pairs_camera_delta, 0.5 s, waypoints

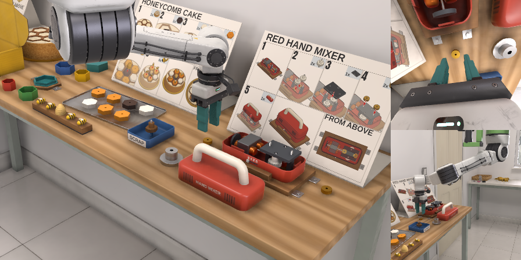R 35 -18 1414, -3 88 47, -65 34 -68, 38. Base. Camera 722, 3 -88 -48

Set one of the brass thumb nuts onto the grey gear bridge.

position x=-1 y=+43 z=+25 rotation rx=+0.3 ry=+0.0 rz=+0.0
